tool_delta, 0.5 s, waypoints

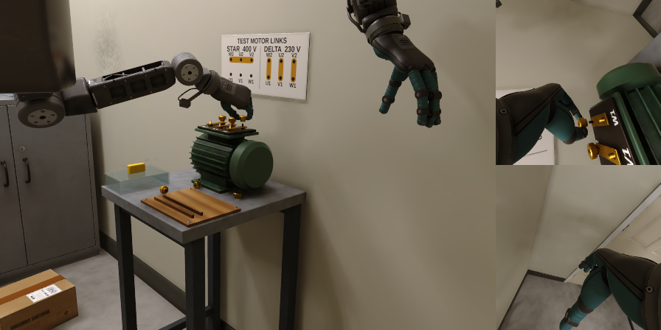R 288 94 733, 2 100 4, 41 3 -91, 96, tips 15 -12 123, 21 106 124, 4 106 125, -13 107 122. L -10 169 1169, 24 63 74, -95 2 30, 8, tips 17 -30 124, 16 -60 125, 6 -45 63, -10 -43 56. Base. Camera 370, 1 26 97, 100 -2 0

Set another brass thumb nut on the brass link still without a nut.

R500500500 L507500506500500500492t502484495i502515494m500500500r500501501 B500500500
